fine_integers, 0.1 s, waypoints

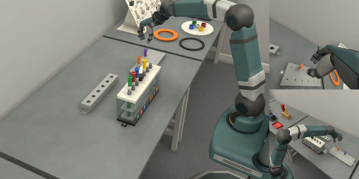R 632 -193 208, 4 -1 -100, 94 -35 4, 29, tips 15 24 124, 24 68 125, 6 69 125. Base. Camera 24 1015 938, 38 -69 -62, -87 -49 2
63155,-19300,20769,25515,17755,412,2916,1489,2449,12436,2370,6850,12511,596,6880,12525,0,0,0

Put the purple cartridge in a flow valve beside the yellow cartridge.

66187,-25723,17438,25302,17884,386,2922,1474,2462,12435,2367,6849,12511,596,6952,12522,-61,1,-5
